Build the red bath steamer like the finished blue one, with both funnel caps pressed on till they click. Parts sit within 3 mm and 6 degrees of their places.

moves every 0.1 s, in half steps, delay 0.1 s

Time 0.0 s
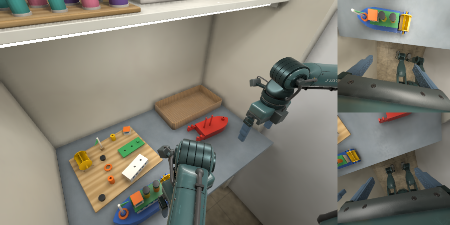C543 R572600338500600500589500546110e645558346 L511617290500600500588500547110e499559216

hold
R496492495499500502500
R480464472498498511500
R455414431495494525500
R438362381492490540500e486446452
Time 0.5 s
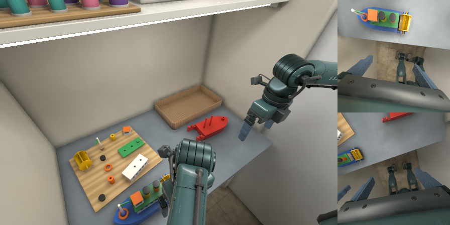C543 R569596334495600499588505546110e645557345 L511617290500600500588500547110e499559216

R439328333488484547500e484430434
R456316297482478548500e485430422
R479328284478474543500e486438421
R504356298477474535500e491450427
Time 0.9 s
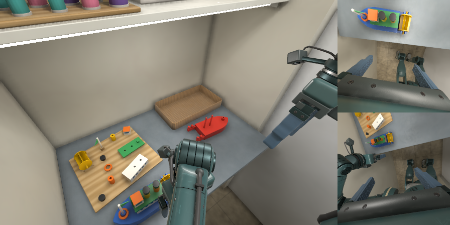C543 R558561299464592487575537555110e642544332 L511617290500600500588500547110e499559216

R517396338482478524500e495464443
R516440400487486513500e496480466
R506476458
R501496491497498501500
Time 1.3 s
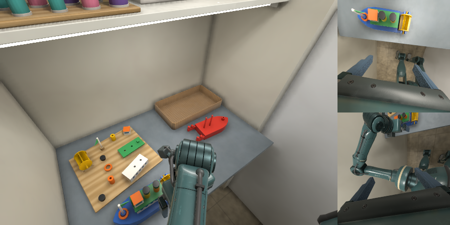C543 R561542270454584472561553559110e640536320 L511617290500600500588500547110e499559216

hold
hold
hold
hold
R499502504
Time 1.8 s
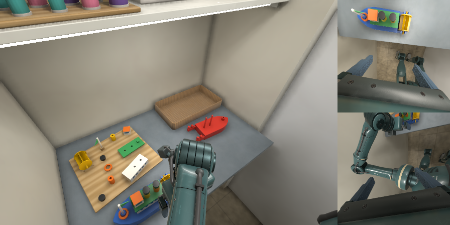C543 R561542269454584471561553559110e640536319 L511617290500600500588500547110e499559216

hold
hold
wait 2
B506499502
B517497504
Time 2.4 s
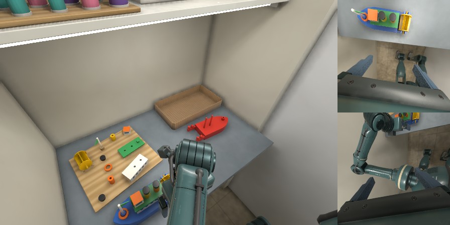C543 R561542270454584471561553559110e640536320 L511617290500600500588500547110e499559216

B531495508
B543493511
B552492513
B559491515
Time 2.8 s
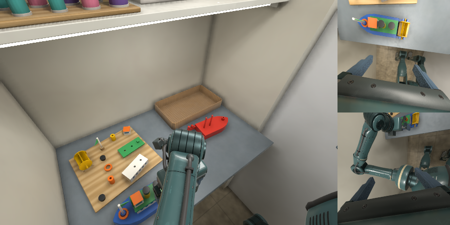C543 R557542279454584471560553560110e635536331 L507617298500600500587500549110e496559224

B564490516
R499500502 B567489517
B567490517
B563490517
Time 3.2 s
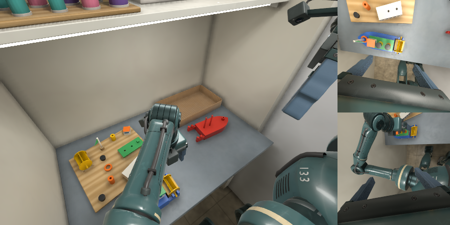C543 R547542301456584469557553563110e623536356 L496617318500600500585500552110e488559243

B557491515
B549492513
B539494510
B528496507
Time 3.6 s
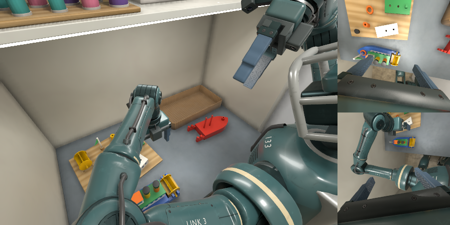C543 R537542322457584466554553565110e610536380 L485617336500600500583500556110e480559261

B515498504
hold
hold
hold
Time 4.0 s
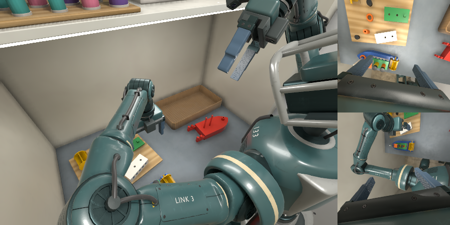C543 R533542328458584466553553566110e605536387 L481617342500600500582500557110e478559266

hold
hold
hold
hold
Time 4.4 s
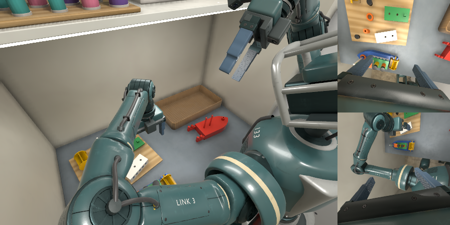C543 R533542327458584466553553566110e605536387 L481617341500600500582500557110e478559266

hold
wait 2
L497500497500498500500
L491498495501494498500
L482496493503490500500
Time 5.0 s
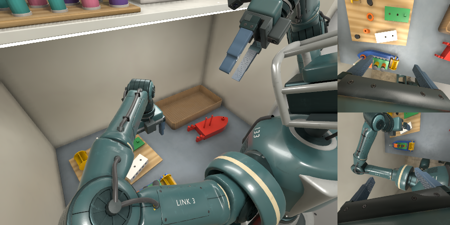C543 R533542327458584466553553566110e605536387 L481617341500600500581500558110e478559266

L477494490504486498500e504504483
L471494485504484498500e507504477
L466494481505480497500e507510471
L462496477505476497500e505516467
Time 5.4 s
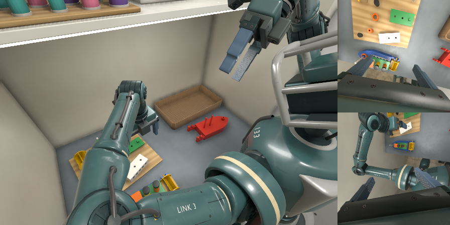C543 R533542327458584466553553566110e605536387 L476615339501600503575497566110e478561262

L456498475507474495500e505520464
L453500472508472494500e506522463
L451502468509470492500e504528461
L451506465511468491500e504534461
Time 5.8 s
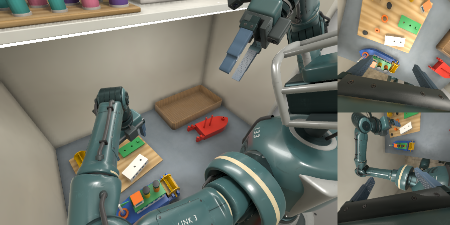C543 R533542327458584466553553566110e605536387 L466615333504599509560490579110e479565255

L452514464511466488500e503540463
L454520465509466487500e502544467
L457524468509468484500
L461532472507470482500
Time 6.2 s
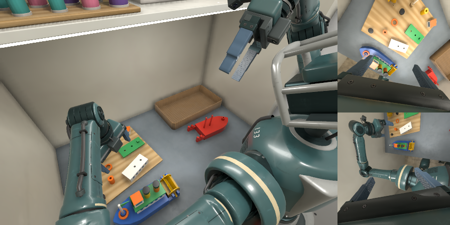C543 R533542327458584466553553566110e605536387 L456618325510598519538479590110e480573247

L464538477509470481500e494554482
L468544482507472480500e491558489
L473548492506476478500e488562495
L479552500503478479500e485558505
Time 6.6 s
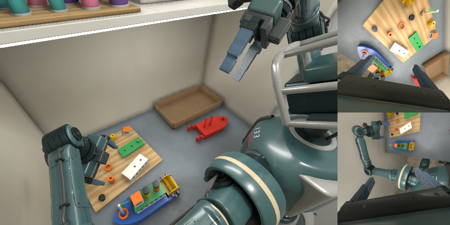C543 R533542327458584466553553566110e605536387 L449626321519594528515469594110e479585243

L482552508501480480500e481550515
L486552517499484480500e480546520
L490550523499488480500e478544528
L494546532496490483500e475542534
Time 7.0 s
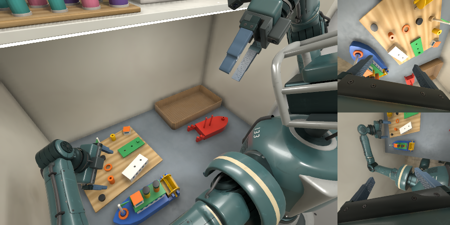C543 R533542327458584466553553566110e605536387 L445637323529590532497467594110e475596246

Re500498503 L495542536493492486500e477532541
L496536539492494488500e475522544
Re500502500 L494530543489494491500e476512548
L496526541487496494500e475504550
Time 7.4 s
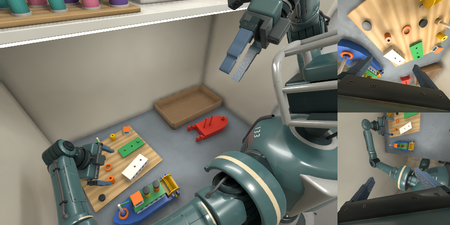C543 R533542327458584466553553566110e605536387 L444645330537588530489472595110e471603254

L493516536487496497500e481498547
L490510533487496499500e481492547
L489506531485496502500e483488547
L486500528485498505500e486482543
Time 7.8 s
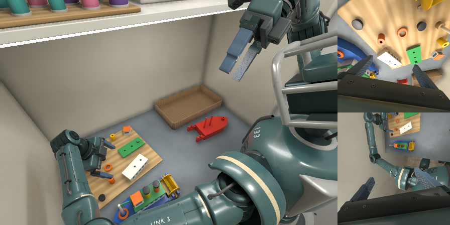C543 R533542327458584466553553566110e605536387 L442649338539589523485482597110e466602264

Re500498503 L483494522486498507500e489476540
L481490518488496508500e494474534
L480486514486494509500e495472533
L480484511488494511500e495470530
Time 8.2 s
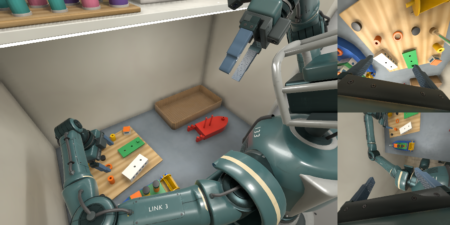C543 R533542327458584466553553566110e605536387 L439647342534593514483491598110e464598273

L479482509489496509500e499476523
L482482506492496509500e499474520
L483484501492496509500e500476516
L486484501493496508500e501482511
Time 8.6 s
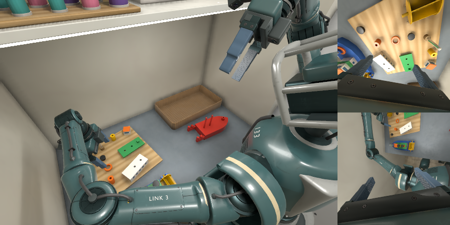C543 R533542327458584466553553566110e605536387 L435644344528596508481497598110e463592278

L489488501495496506500e501486508
L492492501496498505500
L494494500
hold
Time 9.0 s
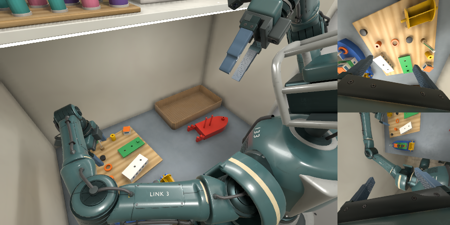C543 R533542327458584466553553566110e605536387 L433641344524597506479500598110e464589280

hold
hold
L498500496500500500460
L497506495500498497460
L497536495500498497460
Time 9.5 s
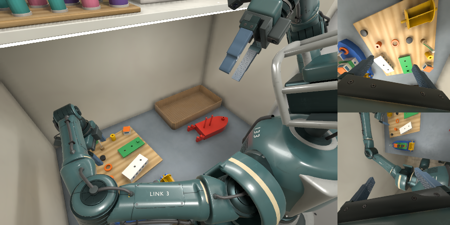C543 R533542327458584466553553566110e605536387 L432641343524597505479500598100e464589280

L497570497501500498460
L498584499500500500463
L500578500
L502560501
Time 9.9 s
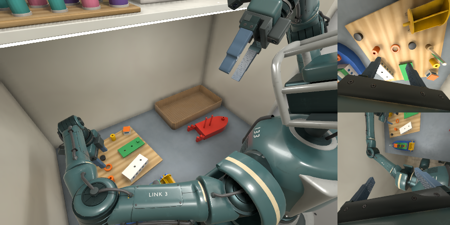C543 R533542327458584466553553566110e605536387 L432655343525597505478500598064e463593280

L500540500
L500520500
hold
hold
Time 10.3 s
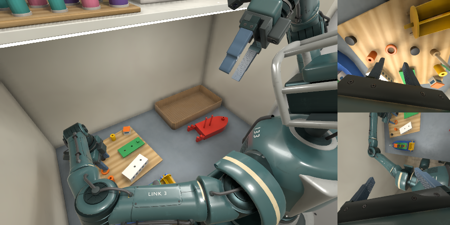C543 R533542327458584466553553566110e605536387 L432662343525597505478500598050e463596281

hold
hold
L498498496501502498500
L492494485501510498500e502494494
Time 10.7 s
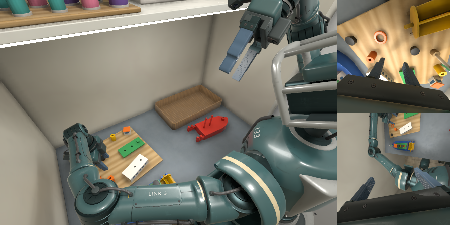C543 R533542327458584466553553566110e605536387 L432662343524597506478500598050e463596281

L485490471500518500500e501492493
L476488458502528501500e501492490
L474492451502534501500e502496486
L479504460500526500500e502506489
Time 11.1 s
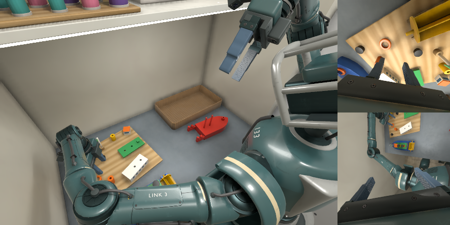C543 R533542327458584466553553566110e605536387 L428660336525597503493499600050e463595280

L488514477500516500500e498506499
L495514490e499504502
hold
hold
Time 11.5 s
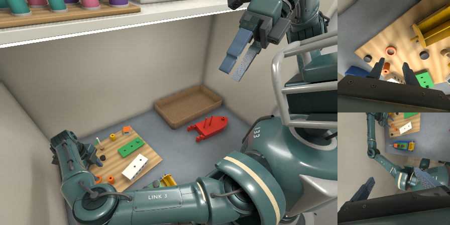C543 R533542327458584466553553566110e605536387 L426662332525597501503498600050e463596278

hold
L494506489
L487512478497498500500
L489518480
L497520492
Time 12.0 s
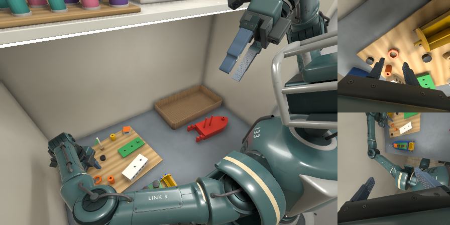C543 R533542327458584466553553566110e605536387 L425664329525597500502500600050e463596278

L500528500
L500536500
L500532500
L500522500
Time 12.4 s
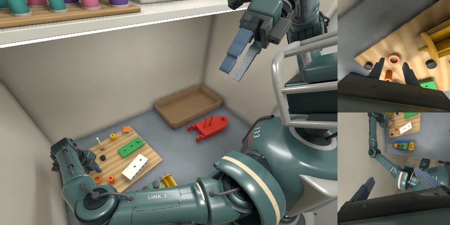C543 R533542327458584466553553566110e605536387 L424670328525597500502500600050e463598278

L500510500
hold
hold
L500500500500500500493
hold
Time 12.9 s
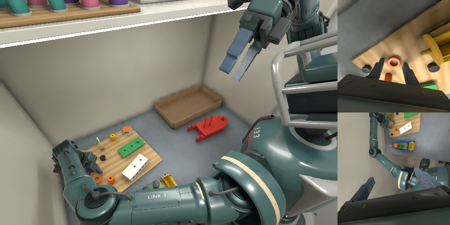C543 R533542327458584466553553566110e605536387 L424672328525597500502500600050e463599279

hold
L500500500500500500493
hold
L500500500500500500493
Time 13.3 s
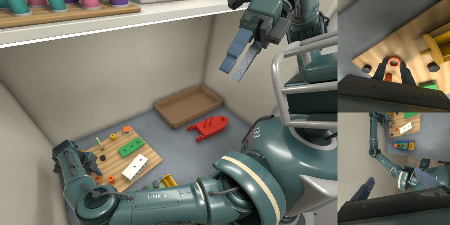C543 R533542327458584466553553566110e605536387 L424672328525597500502500600036e463599279

hold
hold
L500496500
L504476501500500500493
L513450506
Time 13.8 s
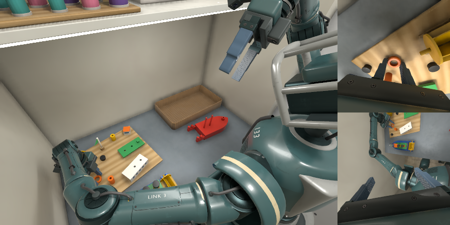C543 R533542327458584466553553566110e605536387 L424671328525597499502500600034e463599279

L541434523500498500500
L572432542500494500500
L599446557500494500500e504478483
L615464566500494500500e502482494
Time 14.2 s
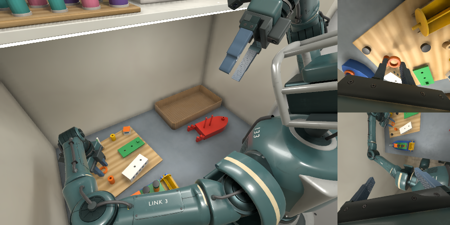C543 R533542327458584466553553566110e605536387 L435658334524597500500500600034e464596274

L625476569e499486510
L627480571500496497500e497488521
L627482571500496497500e495486536
L625482572501496498500e496480547
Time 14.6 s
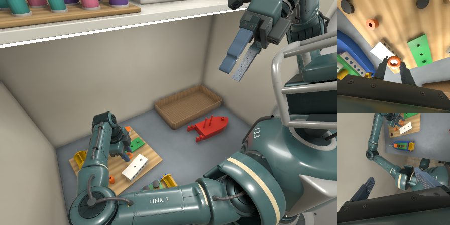C543 R533542327458584466553553566110e605536387 L460653349525597500497500600034e464593276

L625484572501496498500
L625482572
L625482572501496498500
L625482569e509474587
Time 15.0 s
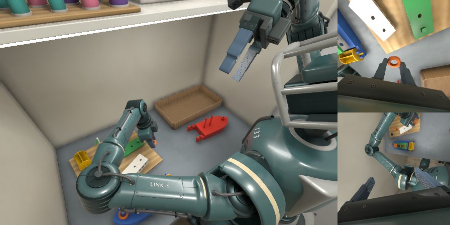C543 R533542327458584466553553566110e605536387 L486649364525597501495500600034e463589288

L625482569500496497500e517472597
L624482571e526474605
L624482571501496498500e536476608
L625482572e547476610
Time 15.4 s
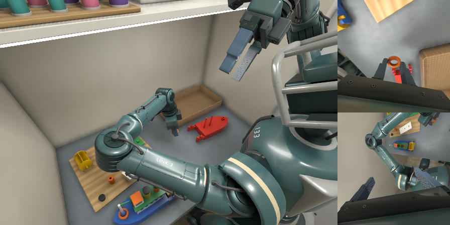C543 R533542327458584466553553566110e605536387 L512646379525597501492501600034e467583308

L625482569501496498500e557478608
L624482571
L624480571500496500500
L624482571500496500500
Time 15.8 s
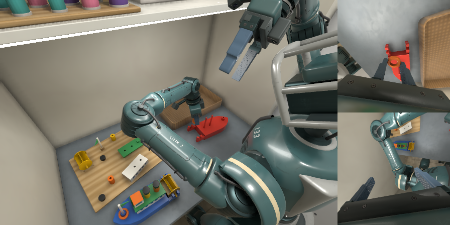C543 R533542327458584466553553566110e605536387 L538642394525597502490501599034e478579330

L624484571501496498500e595488588
L624490571501494498500
L621506571503492500500
L617528567503492500500
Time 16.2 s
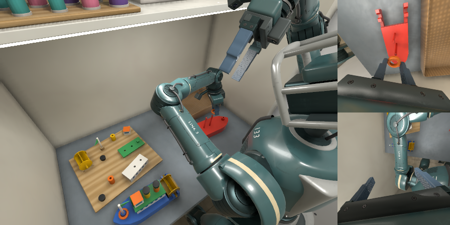C543 R533542327458584466553553566110e605536387 L564639408525597502486502599034e498577350

L592554553503494500500
L561570537500496500500e563542534
L528566522e537532519
L509550511e515522507
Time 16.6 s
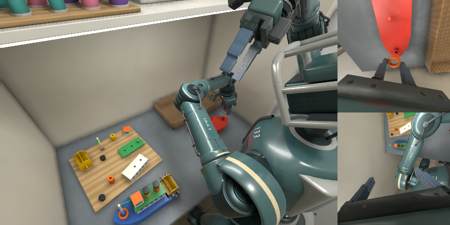C543 R533542327458584466553553566110e605536387 L581650418525597503483502598034e517584361

L500528503e502512501
Le496508499
hold
hold
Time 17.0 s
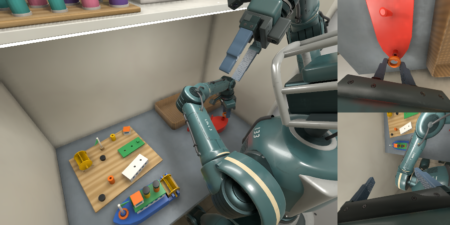C543 R533542327458584466553553566110e605536387 L581655419525597504482501598034e519587362

L492506501
L487512499
L490516499501500498500
L496518499
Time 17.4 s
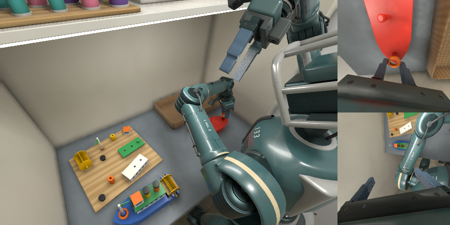C543 R533542327458584466553553566110e605536387 L580657419525597504482501598034e518588362

L500518500
L500516500
L500516500
L500520500
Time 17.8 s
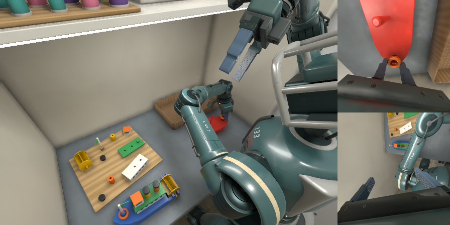C543 R533542327458584466553553566110e605536387 L580660419526597504482501598034e517590362

L500520500
L500516500
hold
hold
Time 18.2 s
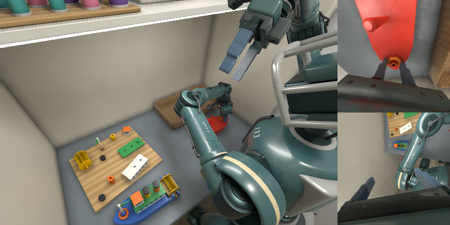C543 R533542327458584466553553566110e605536387 L579664419525597504482501598034e517592363

hold
hold
L500500500500500500531
hold
hold
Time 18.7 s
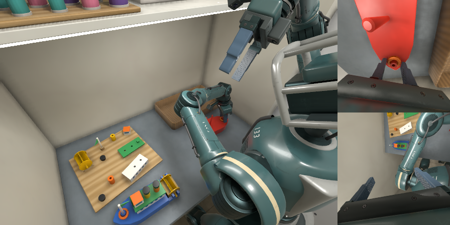C543 R533542327458584466553553566110e605536387 L580664419525597504482501598044e517592363

hold
hold
hold
L500496500
L498476499
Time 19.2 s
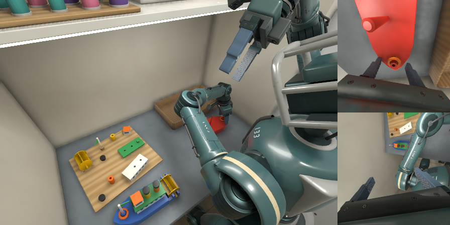C543 R533542327458584466553553566110e605536387 L580664419525597504482501598065e517593363

L490454494499496502500
L459450475497488503500e460452479
L426460454496480505500e429448462
L401478437495476503500e408454447
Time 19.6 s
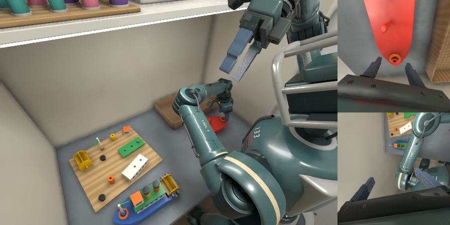C543 R533542327458584466553553566110e605536387 L576657416524597504479501598065e514587361

L387496428493476505500e404466437
L383504424493478505500e406472429
L383506424493478505500e412476421
L383504424495478506500e420478415
